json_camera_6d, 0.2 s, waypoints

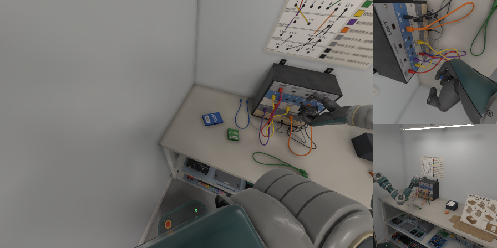R 434 -86 493, -48 -67 57, 14 58 80, 11, tips 18 29 106, 18 65 108, 6 44 74, -10 40 66, -22 39 60. Base. Camera 632, 0 -58 -82
{"arm": {"position": [0.434, -0.086, 0.493], "rotation": [0.869, -0.458, 0.185, 0.135, 0.582, 0.802], "gripper": 0.011, "thumb": [0.018, 0.029, 0.106], "index": [0.018, 0.065, 0.108], "middle": [0.006, 0.044, 0.074], "ring": [-0.010, 0.040, 0.066], "little": [-0.022, 0.039, 0.060]}, "base": [0.000, 0.000, 0.000]}

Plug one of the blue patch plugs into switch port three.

{"arm": {"position": [0.350, -0.114, 0.516], "rotation": [0.803, -0.582, -0.127, 0.365, 0.312, 0.877], "gripper": 0.011, "thumb": [0.018, 0.029, 0.107], "index": [0.018, 0.064, 0.108], "middle": [0.007, 0.044, 0.074], "ring": [-0.010, 0.040, 0.066], "little": [-0.021, 0.040, 0.058]}, "base": [0.000, 0.000, 0.001]}
